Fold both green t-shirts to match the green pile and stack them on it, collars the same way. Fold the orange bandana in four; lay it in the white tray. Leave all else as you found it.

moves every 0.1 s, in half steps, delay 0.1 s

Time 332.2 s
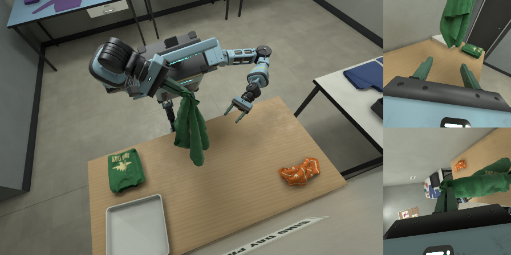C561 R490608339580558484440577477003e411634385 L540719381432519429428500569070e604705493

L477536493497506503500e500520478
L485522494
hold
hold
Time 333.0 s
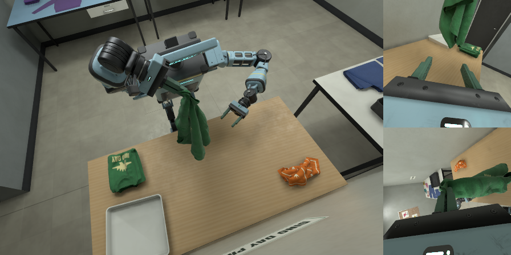C561 R490608339580558484440577477003e410634385 L538723380431517430429500571070e604708490

hold
R500498500
hold
hold
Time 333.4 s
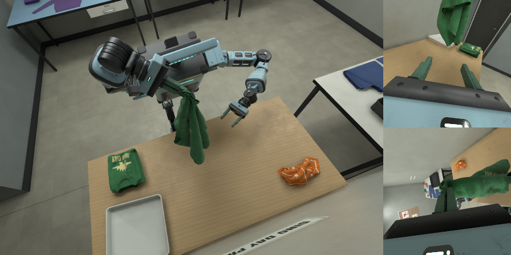C561 R490608339580558484440577477003e411634385 L538723380431517430429500571070e604708490

hold
hold
hold
hold
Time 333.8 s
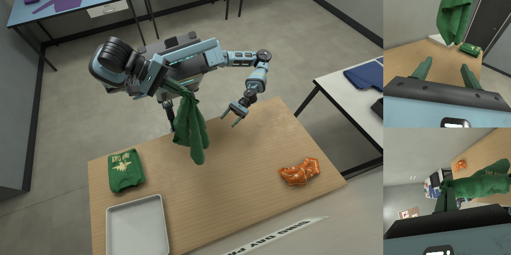C561 R490608339580558484440577477003e411634385 L538723380431517430429500571070e604708490

hold
hold
hold
hold
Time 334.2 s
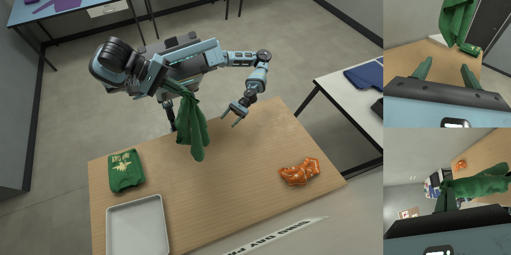C561 R490608339580558484440577477003e411634385 L538723380431517430429500571070e604708490

hold
hold
hold
hold
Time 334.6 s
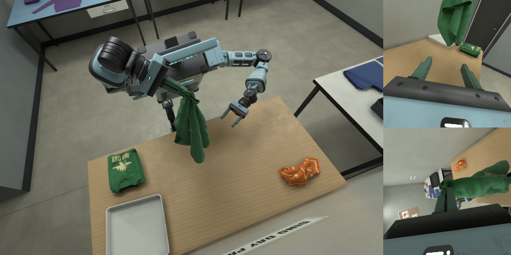C561 R490608339580558484440577477003e411634385 L538723380431517430429500571070e604708490

hold
hold
hold
R502498501501504498500 L496504498497500503500
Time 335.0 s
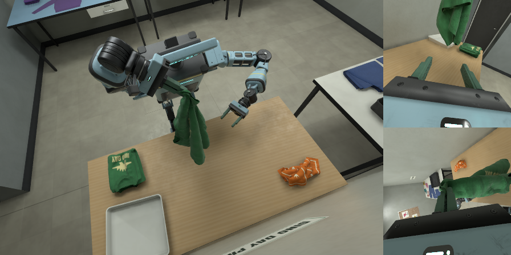C561 R490608339580558484440577477003e411634385 L538723380431517430429500571070e604708490

R502498501499508497500e488502493 L493508497494498504500
R503496499499510497500 L489510495493494506500
R504494500499512497500 L485512494493494506495
R504494500499512497500e492498499 L483514493491494507500
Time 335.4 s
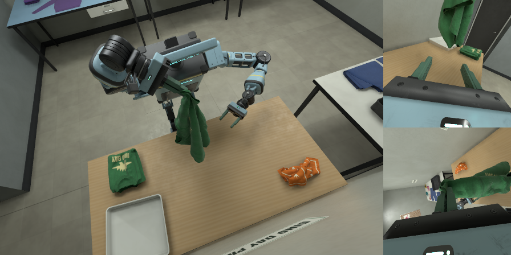C561 R491607339580556478440578481003e408634385 L535725379432511427427500568066e604712490

R504494500499514497500 L482514492490492509500
R505494498499516497500e499502497 L479516489490490509500
R504492500499518497500 L475516487487490510495
R506492500499520497500e503500499 L470514483486488512500
